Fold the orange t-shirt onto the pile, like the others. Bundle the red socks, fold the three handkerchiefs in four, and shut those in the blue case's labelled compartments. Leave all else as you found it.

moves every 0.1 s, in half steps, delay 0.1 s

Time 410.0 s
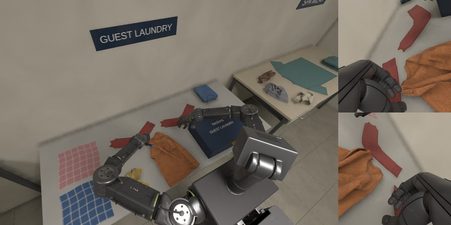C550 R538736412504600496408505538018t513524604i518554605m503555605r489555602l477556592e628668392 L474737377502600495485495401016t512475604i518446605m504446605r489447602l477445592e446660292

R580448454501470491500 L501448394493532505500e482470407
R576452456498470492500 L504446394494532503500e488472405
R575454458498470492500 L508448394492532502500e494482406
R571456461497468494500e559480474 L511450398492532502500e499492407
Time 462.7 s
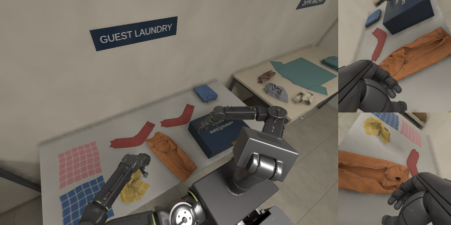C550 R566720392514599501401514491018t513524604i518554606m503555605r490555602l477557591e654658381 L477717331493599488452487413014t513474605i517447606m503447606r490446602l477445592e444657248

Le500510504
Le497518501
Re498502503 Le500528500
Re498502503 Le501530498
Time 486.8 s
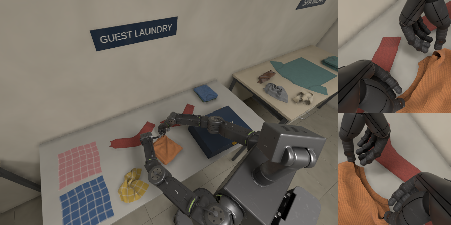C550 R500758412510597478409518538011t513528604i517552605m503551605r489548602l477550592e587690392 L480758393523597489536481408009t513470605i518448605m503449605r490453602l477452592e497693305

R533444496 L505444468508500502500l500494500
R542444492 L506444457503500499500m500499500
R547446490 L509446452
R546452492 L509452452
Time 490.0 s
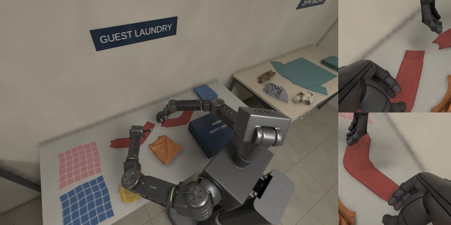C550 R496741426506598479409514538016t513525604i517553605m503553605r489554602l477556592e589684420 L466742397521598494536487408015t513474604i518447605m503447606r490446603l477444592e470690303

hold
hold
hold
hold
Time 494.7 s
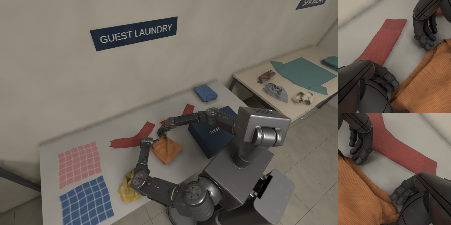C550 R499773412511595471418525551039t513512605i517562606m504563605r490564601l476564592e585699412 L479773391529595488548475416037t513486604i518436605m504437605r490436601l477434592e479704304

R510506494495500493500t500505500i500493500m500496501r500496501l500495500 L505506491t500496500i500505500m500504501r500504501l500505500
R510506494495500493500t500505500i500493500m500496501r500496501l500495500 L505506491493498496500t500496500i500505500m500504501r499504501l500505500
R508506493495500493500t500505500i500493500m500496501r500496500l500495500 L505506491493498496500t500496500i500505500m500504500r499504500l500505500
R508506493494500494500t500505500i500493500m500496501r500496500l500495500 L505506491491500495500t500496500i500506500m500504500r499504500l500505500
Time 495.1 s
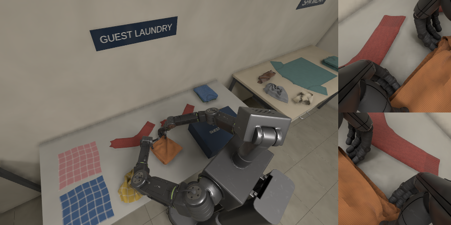C550 R500773412514594469419529550028t513516605i517556606m504557605r490558602l476560592e584698411 L479773390531594485548471417028t513482604i518441605m504442605r490442602l477439592e479703305

R508506493494500494500t499506500i500493500m500496501r499496500l500495500 L505504491493500496500t500496500i500506500m500504501r500504500l500505500
R508506493495502493500t499506499i500492499m500496500l500495500 L505504491494500494500t500496500i500506500r500503501l500505500
R507504495t500506499i500492499m500496500r500497501l500494500 L505504491494500494500t500496500i500506500m500503501r500503501l500505500
R507504495497500494500t500506500i500492500m500496501r500497501l500494500 L505504491493500496500t500495500i500506500m499504501r500504501l500505500
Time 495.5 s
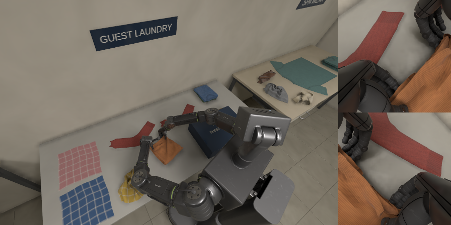C550 R501773411518593467420534550014t513522604i517547606m504550604r489552601l476553592e583699411 L480774389533592481547467418017t513478605i518448606m504448605r490448602l477446592e479703306

R507504495497500494500t500505500i500493499r500497501l500494500 L505504491493500496500t500495500i500506500m499504501r500504500l500506500
R507504495497500494500t500505500i500493498m500496501r500497501l500494500 L504504493495500497500t499495500i500507500m500504501r500504500l500506500
R507504495498500496500t500507500i500494498m500496501r500496501l501494500 Lt499494500i500507499m500505500r500505500l500506500
Rt500504499m500496500r500496500l501494500 L503502495t499493499i500508498m500505500l500506500
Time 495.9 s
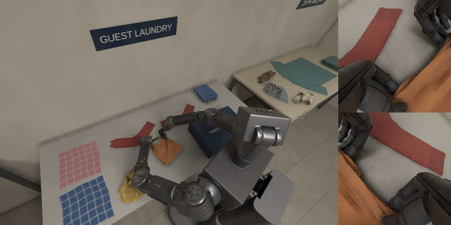C550 R502774411521591465421537549008t513523605i518541605m504545605r490547602l476545592e582698411 L480774389535591478547463419009t513476605i518454606m503454605r490453602l476453592e479703307

Rt500504499i500498499m500495500r500496500l501494500 Lt499492499i500508498m500505500r500505500l500506500
Rm500495500r500495500 Lt499496499m500505500r500505500l501506500
Rt500506499m500497500r500495500 Li499502499m500506499r500505500
R503500499t502524493i499490496m500496497r500495500 Lt500484496i498507498m500504498r500505500
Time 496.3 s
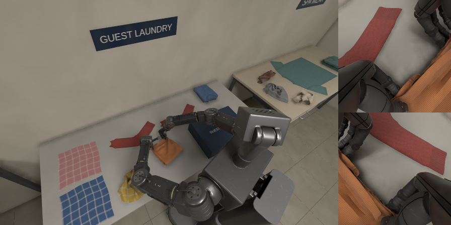C550 R502774410521591465421537549007t513521605i518540605m504541606r490541602l477540592e583699411 L481774388535591478546463420007t513477606i518458605m503458606r489459602l477459592e479703307

Rt504541481i497481490m500492494 Lt503465486i497516493m501508495
Rt507550469i495475484m501488491 Lt506452472i497524486m502512492
Ri493478486 Lt507451468i497527484m502514492
Ri495475484m503488493
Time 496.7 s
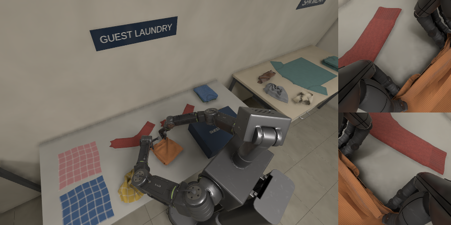C550 R502774410521591465421537549001t513527605i518540605m503541605r490538602l477539592e582699411 L481774388535591478546463420002t514473605i518458606m503458606r489462602l477460592e479703307

Rm502487492 Lm502514492
Rt507546469m502486492 Lt506453468i496528483
Lm502515491
R504492498 L502494497
R506480497501500503500 L504482493502500501500
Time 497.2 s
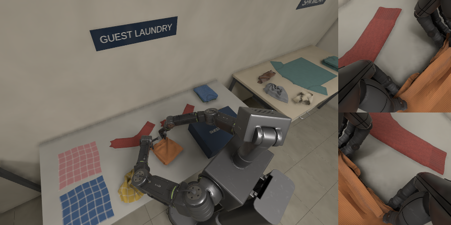C550 R502774410521591465421537549001t513527605i518541605m503541605r490538602l477539592e582699411 L481774388535591478546463420002t514473605i518458606m503458606r489462602l477460592e479703307

R508466493502500504500 L505468491503500502500t506452468
R509456492503500506500 L509456489507500504500
R513450489505500507500 L511450488507500504500
R514448487505500507500 L513446485507500504500
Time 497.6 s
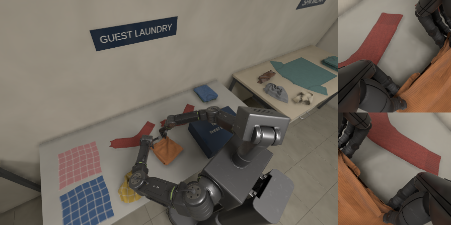C550 R503768410519592466420534550001t513528605i518541605m503542606r490538602l477539592e586697413 L482768387534592481547466419001t514471605i518457606m503458606r489462602l477460592e477701303

R516448484 L514448483505500503500
R517448482501500503500e521476519 L515448481
R520450482 L518450481
R521450480 L521450480
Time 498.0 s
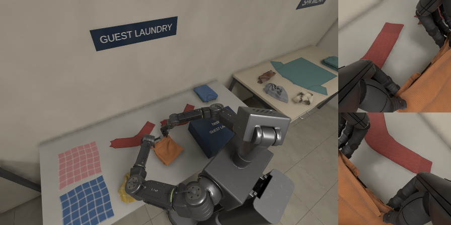C550 R506759407515594468419530550001t513528605i518541605m503542606r490538602l477539592e591694417 L484759385532593484548469418001t514471605i518457606m503458606r489462602l477460592e473699298

R522452478 L522452478
R523452476 L525452477
R524454475 L523454476e486480485
R526456476 L526456476
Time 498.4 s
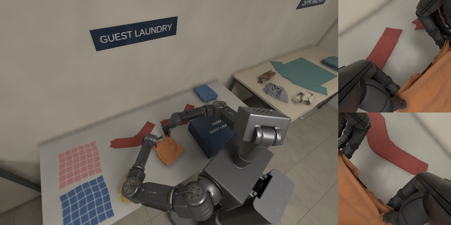C550 R510750403515594468419530551001t513528605i518541605m503542606r490538602l477539592e596689420 L488750380532593484548470418001t514471605i518457606m503458606r489462602l477460592e470696294

R528458472 L528460472
R530462471 L530462471e486480485
R531464470 L530462469e483470486
R532466468 L532464468e479460488
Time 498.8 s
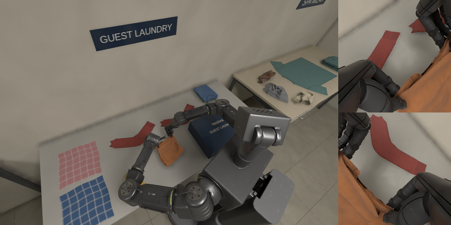C550 R514744399515594468419530550001t513528605i518541605m503542606r490538602l477539592e599687422 L492744376532593484548470418001t514471605i518457606m503458606r489462602l477460592e469693291

R532466468 L531466467e481458489
R530468469 L530468469e482456492
R527470474e511480509 L527470474e485462494
R523474476e507478508 L525474477e489470496
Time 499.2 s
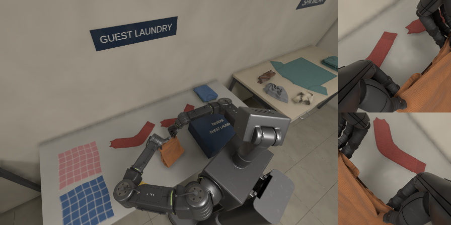C550 R519738393515594468419530550001t513528605i518541605m503542606r490538602l477539592e603686423 L497738371532593484548470418001t514471605i518457606m503458606r489462602l477460592e465686289

R516484484e503480506 L516484484e494482499
R509492492
hold
L501498498
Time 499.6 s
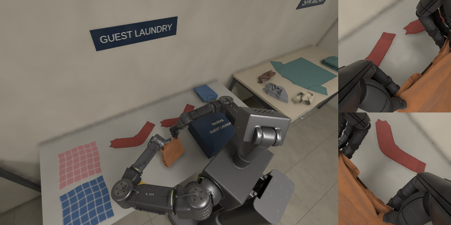C550 R522735391515593468419531550001t513528605i518541605m503542606r490538602l477539592e604682424 L500735368532593484548469418001t514471605i518457606m503458606r489462602l477460592e464682288

hold
hold
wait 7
R504496498 L502496497
R505484496e498484503 L505484496e495482504
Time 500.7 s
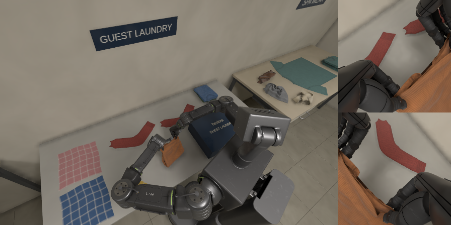C550 R522735391516593468419531550001t513528605i518541605m503542606r490538602l477539592e604682424 L500735368532593483548469418001t514471605i518457606m503458606r489462602l477460592e463682288

R507468492e497464510 L507468492e491464504
R509452492e496448511 L510452490e488448505
R510442490e497440512 L510442490e488440505
R509434492e496430511 L509434492e491428508
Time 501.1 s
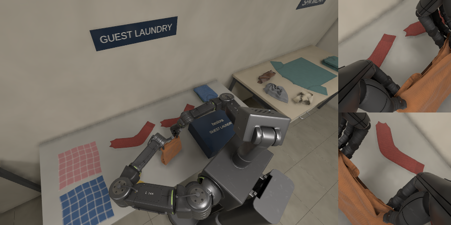C550 R523728390515593468419531550001t513528605i518541605m503542606r490538602l477539592e604675426 L501728367532593484548469418001t514471605i518457606m503458606r489462602l477460592e462675288

R506430494e495430509 L506432494e491430504
R500428500e494426506 L500428500e494428506
R495428504e494432503 L494428503e497436505
R491428508e494430499 L491428508e499438506
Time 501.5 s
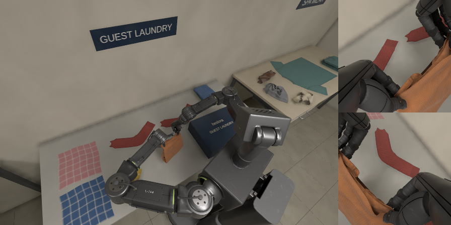C550 R523718389515593468419530550001t513528605i518541605m503542606r490538602l477539592e603665427 L501718367532593484548469418001t514471605i518457606m503458606r489462602l477460592e461665289

R489428512e492436498 L489428512e502436504
R488428514e494440494 L488428514e503442506
R488428514e495440493 L488428514e506442506
R489430512e495448493 L489430512e509444505
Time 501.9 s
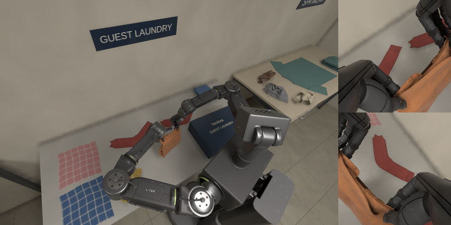C550 R521705392516593468419531550001t513528605i518541605m503542606r490538602l477539592e602654427 L499705369532593483548469418001t514471605i518457606m503458606r489462602l477460592e461654289

R490434510e495458493 L490434510e509450505
R490442510e495460493 L491442508e510454503
R491452508e496460491 L492452507e510458503
R495470504e497470494 L494468506e508468502
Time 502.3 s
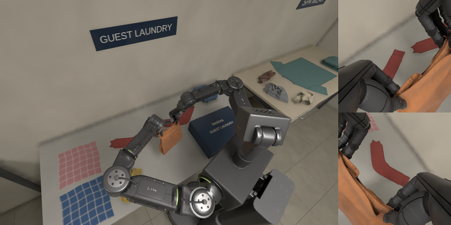C550 R519694394516593468419531550001t513528605i518541605m503542606r490538602l477539592e602645426 L497694371532593483547469418001t514471605i518457606m503458606r489462602l477460592e462645290

hold
hold
R501498498
hold
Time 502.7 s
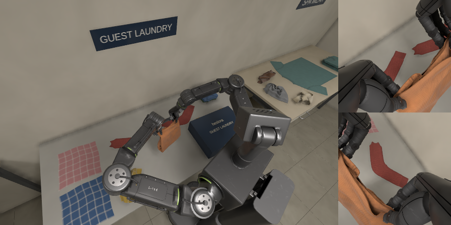C550 R518692394516593468419531550001t513528605i518541605m503542606r490538602l477539592e602641425 L496692372532593483548469418001t514471605i518456606m503458606r489462602l477460592e463640290

hold
hold
hold
hold
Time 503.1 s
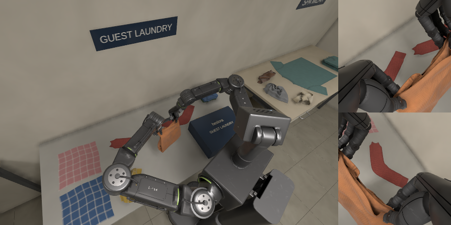C550 R518692394516593468419531550001t513528605i518541605m503542606r490538602l477539592e602641425 L496692372532593483548469418001t514471605i518456606m503458606r489462602l477460592e463640290

hold
hold
hold
hold
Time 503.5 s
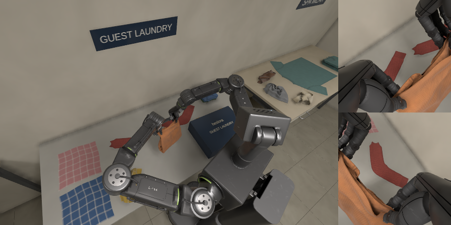C550 R518692394516593468419531550001t513528605i518541605m503542606r490538602l477539592e602641425 L496692372532593483548469418001t514471605i518456606m503458606r489462602l477460592e463640290

hold
hold
hold
hold
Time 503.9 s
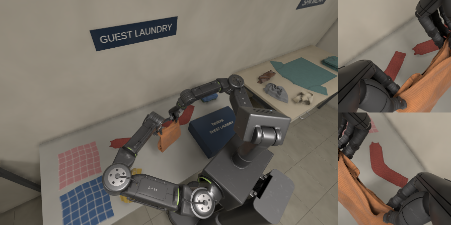C550 R518692394516593468419531550001t513528605i518541605m503542606r490538602l477539592e602641425 L496692372532593483548469418001t514471605i518456606m503458606r489462602l477460592e463640290

hold
hold
hold
hold
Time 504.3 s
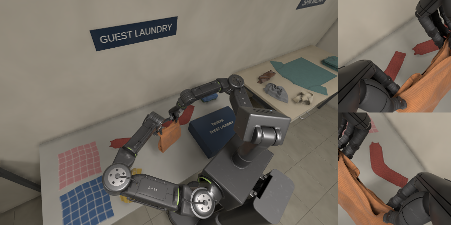C550 R518692394516593468419531550001t513528605i518541605m503542606r490538602l477539592e602641425 L496692372532593483548469418001t514471605i518456606m503458606r489462602l477460592e463640290

Rm502485491
hold
hold
hold
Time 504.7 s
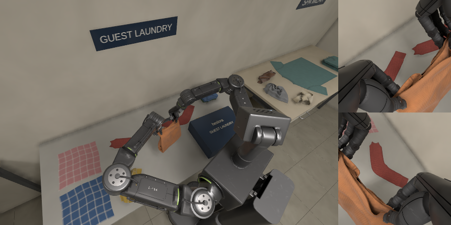C550 R518692394516593468419531550001t513528605i518541605m503542606r490538602l477539592e602641425 L496692372532593483548469418001t514471605i518456606m503458606r489462602l477460592e463640290

hold
B501497499
B502491497
B503482494
B504473491
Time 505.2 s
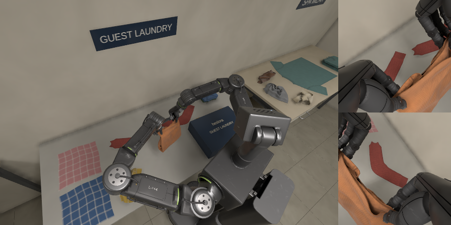C550 R519691395516593468419531551001t513528605i518541605m503542606r490538602l477539592e603641426 L497692373532593484547469417001t514471605i518456606m503458606r489462602l477460592e464640292

R509500508 B506465488
B507457486
B508450484
B509444482
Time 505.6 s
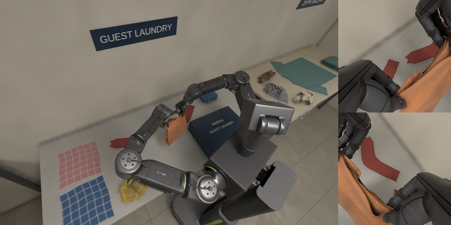C550 R533692412514593467421531554001t513528605i518541605m503542606r490538602l477539592e620641441 L510692390531593482544469416001t514471605i518456606m503458606r489462602l477460592e476640313

B509440480
B510436478
B510433477
B511431477
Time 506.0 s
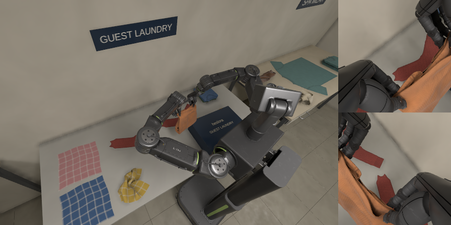C550 R552692432513593467424531557001t513528605i518541605m503542606r490538602l477539592e638641454 L528692412530593481540469414001t514471605i518456606m503458606r489462602l477460592e488640333

B511431477
B511432477
B510434478
B510437479
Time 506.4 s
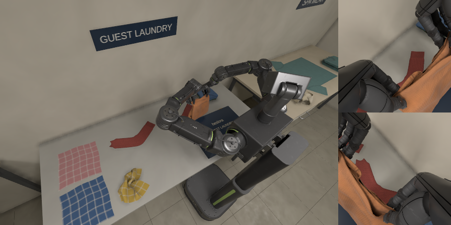C550 R579692458510593466428531562001t512528604i518541605m503542606r490538602l477539592e666641474 L554692439529593478534469411001t514471605i518456606m503458606r489462602l477460592e508640363

B509441480
B508446482
B507452484
B507460486
